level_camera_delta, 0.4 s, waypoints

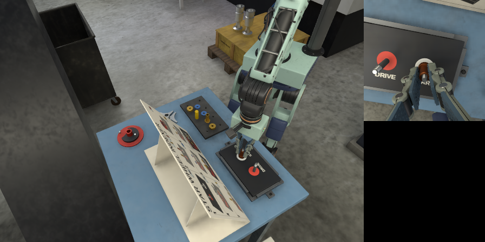R 167 711 464, 0 100 0, -80 0 59, 15. Base. Camera 1655, -5 76 65, 100 7 0

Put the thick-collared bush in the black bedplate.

R500503500500500500512 B500500500
